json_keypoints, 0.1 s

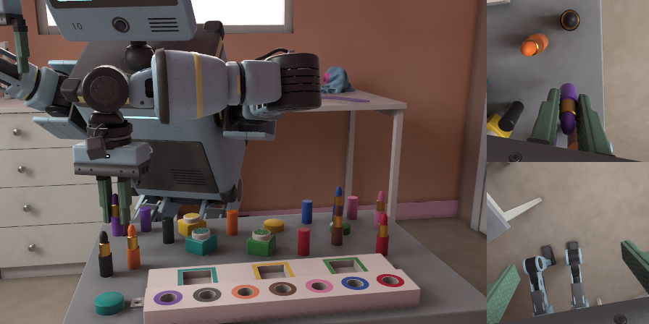R 455 -166 302, 0 0 -100, 0 -100 0, 110. L 559 116 68, 0 0 -100, 1 -100 0, 18. Base. Camera 1234 485 346, -94 -22 -25, -22 98 -1
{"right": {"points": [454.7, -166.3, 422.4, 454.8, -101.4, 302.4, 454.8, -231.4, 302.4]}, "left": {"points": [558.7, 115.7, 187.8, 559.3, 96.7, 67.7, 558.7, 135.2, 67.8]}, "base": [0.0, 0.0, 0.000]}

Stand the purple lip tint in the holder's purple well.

{"left": {"points": [577.5, 132.2, 226.7, 579.2, 122.6, 106.7, 576.4, 142.5, 106.8]}}
